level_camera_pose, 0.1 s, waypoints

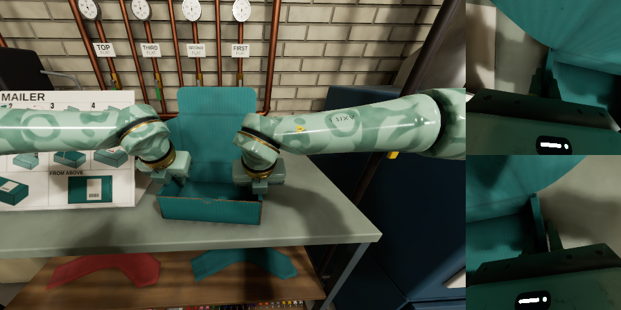R 66 284 333, 10 89 44, 99 -8 -6, 19. L -154 272 358, 3 88 48, 100 1 -8, 9. Base. Head 5 28. Camera 1156, 0 47 88, 100 0 0
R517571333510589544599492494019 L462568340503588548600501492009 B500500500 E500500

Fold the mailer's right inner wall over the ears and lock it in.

R516569334505588548600498493019 L461567340503588547600501492019 E499501
